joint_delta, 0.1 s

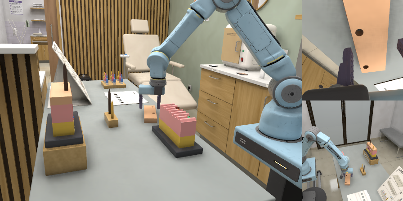R joints 36 34 6 109 -17 44 -110, 472 -254 45, 0 0 -100, 95 -31 0, 61. Torso joints 503. Camera 832 620 360, -34 -89 -30, -94 35 3

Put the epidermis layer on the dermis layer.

R499502500501501496503500
